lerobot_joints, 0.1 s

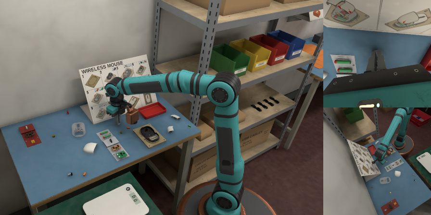R joints -3 9 104 -3 67 -168, 725 31 820, -1 -4 -100, -13 -99 4, 4. Camera -23 1036 1829, 36 -73 -58, -87 -49 8
{"j1.pos": -3.5, "j2.pos": 9.3, "j3.pos": 103.6, "j4.pos": -2.5, "j5.pos": 67.5, "j6.pos": -167.9, "grip.pos": 4}

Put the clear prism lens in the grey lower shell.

{"j1.pos": -3.4, "j2.pos": 7.6, "j3.pos": 102.7, "j4.pos": -2.2, "j5.pos": 70.1, "j6.pos": -159.3, "grip.pos": 0}
